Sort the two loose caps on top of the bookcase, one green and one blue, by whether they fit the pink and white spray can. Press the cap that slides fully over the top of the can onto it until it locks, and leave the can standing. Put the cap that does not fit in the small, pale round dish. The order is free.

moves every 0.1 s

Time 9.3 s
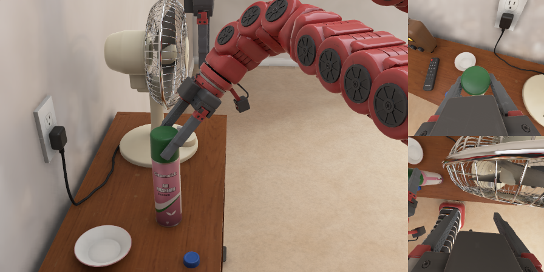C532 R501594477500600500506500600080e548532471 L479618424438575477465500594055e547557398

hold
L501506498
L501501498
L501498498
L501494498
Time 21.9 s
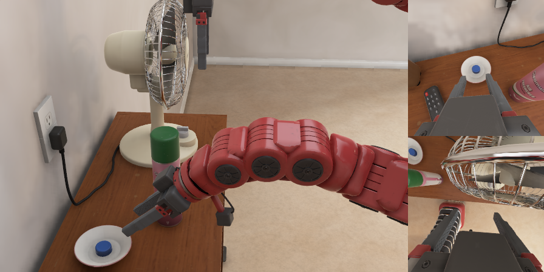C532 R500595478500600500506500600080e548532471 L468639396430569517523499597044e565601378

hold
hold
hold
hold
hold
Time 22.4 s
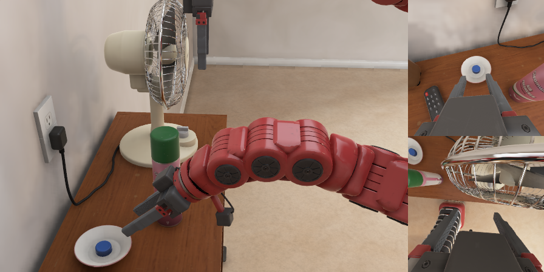C532 R500595478500600500506500600080e548532471 L468639396430569517523499597044e565601378

hold
hold
hold
hold
hold
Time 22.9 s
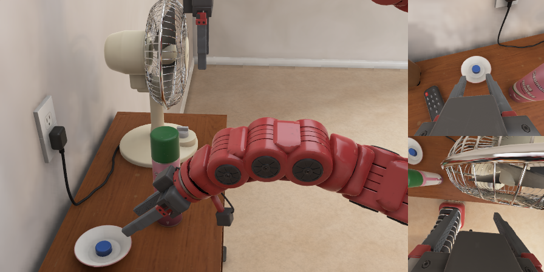C532 R500595478500600500506500600080e548532471 L468639396430569517523499597044e565601378

done
